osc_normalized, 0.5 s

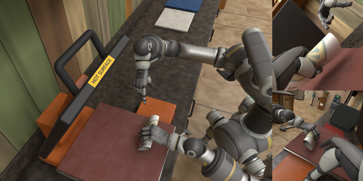R 757 -147 202, -24 25 -94, 71 70 1, 61, tips 13 -11 103, 13 89 104, 5 37 63, -8 34 56, -18 33 50. L 839 -16 130, 54 -50 -68, -43 53 -73, 0, tips 14 -38 103, 18 -48 105, 4 -46 104, -10 -43 103, -23 -45 92. Camera 1052 384 892, -27 -61 -74, -92 40 1

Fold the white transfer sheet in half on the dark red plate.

[0.232, 0.291, -0.020, 0.000, 0.000, 0.000, -0.52, 0.000, 0.000, 0.000, 0.000, 0.000, 0.000, 0.000, 0.000, 0.000, 0.000, 0.000, 0.000, 0.000, 0.000, 0.000, -0.007, 0.020, -0.060, -0.158, -0.198, -0.075, 1.00, 0.000, 0.000, 0.000, 0.000, 0.000, 0.000, 0.000, 0.000, 0.000, 0.000, 0.000, 0.000, 0.000, 0.000, 0.000]
